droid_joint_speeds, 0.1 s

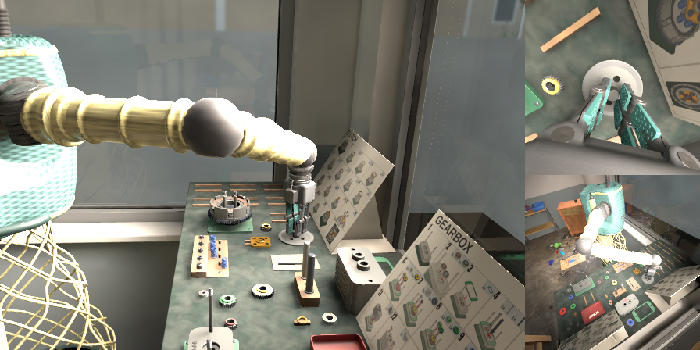R joints 103 64 58 101 -88 -71 17, 711 -453 36, -1 0 -100, 29 -96 0, 17. Torso joints 694. Base. Camera -70 -1436 640, 52 79 -33, 84 -54 3

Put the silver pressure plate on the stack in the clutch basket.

[0.12, 0.02, 0.00, 0.03, 0.06, -0.11, -0.01, 0.91, 0.000, 0.000, 0.000, 0.00]
